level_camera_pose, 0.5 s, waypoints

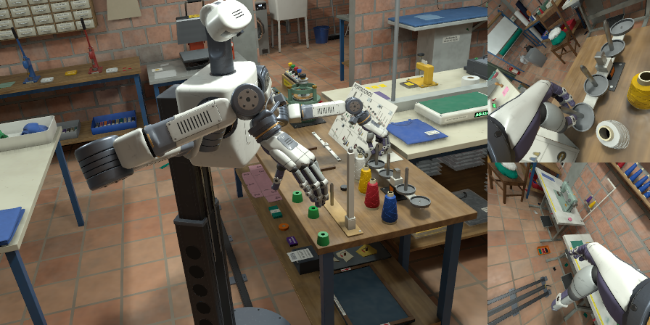R 71 500 861, 0 100 0, 82 0 -57, 96, tips 15 -12 123, 21 106 124, 4 106 125, -13 107 122, -28 104 102. L 481 860 1749, 0 100 0, -92 0 39, 15, tips 15 -32 124, 24 -63 126, 6 -60 124, -10 -42 58, -22 -41 52. Base. Camera 976, -4 44 90, 100 10 0
R518625465500600500582500443096t500500500i500500500m500500500r500500500l500500500 L620715687500600500408500539015t500500500i500500500m500500500r500500500l500500500 B500500500

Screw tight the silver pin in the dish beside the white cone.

L621715688500600500422500437016t500499500i500501500m500498501r500500504l501500503
